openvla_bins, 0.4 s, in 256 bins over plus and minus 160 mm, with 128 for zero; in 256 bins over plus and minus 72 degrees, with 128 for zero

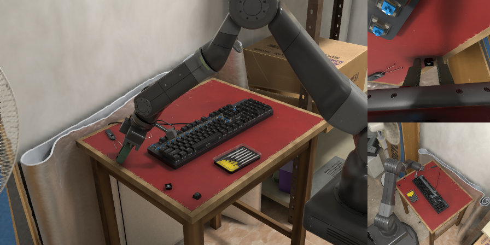R -178 95 1257, -49 74 46, -6 50 -87, 27. Base. Camera 710, -5 -87 -49

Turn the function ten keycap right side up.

128 128 128 128 128 128 27 128 128 128
